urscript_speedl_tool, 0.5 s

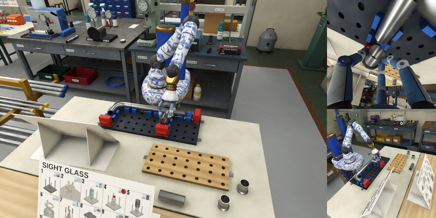R 19 713 879, -11 90 -42, 96 -1 -26, 24, tips 0 -43 151, 5 5 146, -8 5 148. Base. Camera 818, -1 60 80, 100 1 0

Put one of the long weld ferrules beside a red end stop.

speedl(in_tool([-0.003, -0.002, 0.008, 0.00, 0.00, 0.00]), a=5)
rq_move(239)
set_thumb([0.000, 0.000, 0.000])
set_index([0.000, 0.000, 0.000])
set_middle([0.000, 0.000, 0.000])
set_base([0.000, 0.000, 0.000])
